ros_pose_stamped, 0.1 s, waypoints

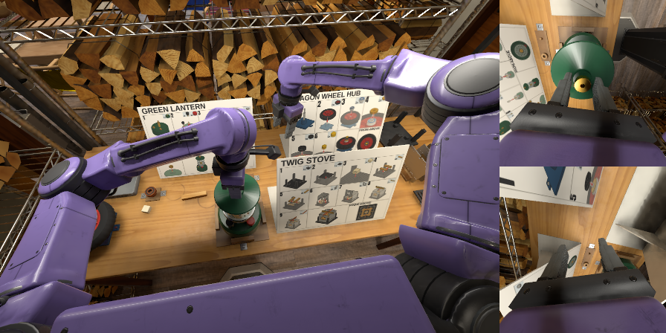R 583 -199 222, 0 0 -100, -92 -40 0, 58. L 352 -9 265, 0 0 -100, -99 17 0, 41. Base. Camera 120 -10 713, 54 -8 -84, -15 -99 0
right_pose: {position: {x: 0.5832, y: -0.1988, z: 0.2220}, orientation: {x: -0.837, y: 0.547, z: 0.000, w: 0.001}}
right_gripper: {position: 0.0579}
left_pose: {position: {x: 0.3525, y: -0.0089, z: 0.2652}, orientation: {x: -0.644, y: 0.765, z: 0.001, w: 0.000}}
left_gripper: {position: 0.0410}
base: {forward: 0.0000, left: 0.0000, turn_left: 0.000}

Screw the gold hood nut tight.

right_pose: {position: {x: 0.5838, y: -0.1985, z: 0.2220}, orientation: {x: -0.836, y: 0.549, z: -0.002, w: -0.002}}
left_pose: {position: {x: 0.3533, y: -0.0087, z: 0.2658}, orientation: {x: -0.851, y: 0.525, z: 0.001, w: 0.000}}
base: {forward: -0.0001, left: 0.0000, turn_left: 0.001}
